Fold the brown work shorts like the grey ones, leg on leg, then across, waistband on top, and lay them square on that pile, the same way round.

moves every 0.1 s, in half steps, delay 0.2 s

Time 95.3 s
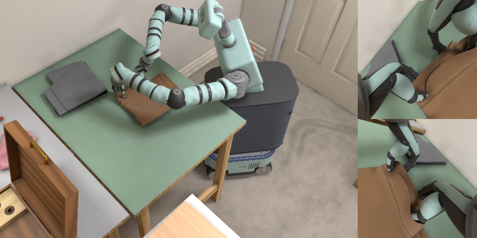C551 R447846578508597476407517534038t513514605i518565605m504565605e479792654 L426846560516598486565479427038t513486604i518435605m503435605e498804514

R493494511513500511500 L493494511513500513500
R493492511513500513500 L493494509513500513500
R491494513513500513500 L493494511513500513500
R491494511513500513500 L493492513513500513500
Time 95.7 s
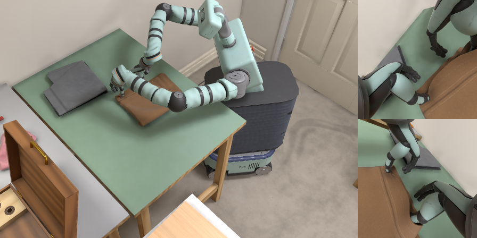C551 R444846580499599485407505535042t513513605i518567605m504567605e481789652 L424846563506600495566492425041t513488604i517434605m503433605e499806511

R493494511513500513500 L493494511513500511500
R493494511513500513500 L493492511513500513500
R493494511513500513500e501504490 L493494511513500513500
R493494511513500513500e501504488 L493494511513500513500
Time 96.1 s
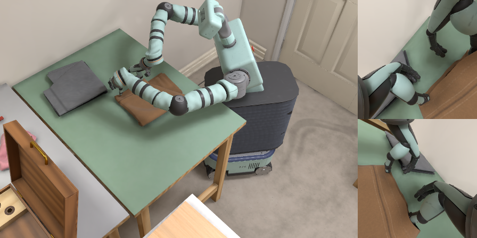C551 R442845583491599494407493535042t513513605i518567605m504567605e482786649 L421845565498600504566504425041t513488604i517434605m503433605e500809508

R493494511513500513500e506494482 L493494511515500513500
R493492511513500513500e508492483 L495492512515500513500
R493494511511500511500e501498486 L495494510513500511500
R491486511507500509500e501498494 L493486511507500509500
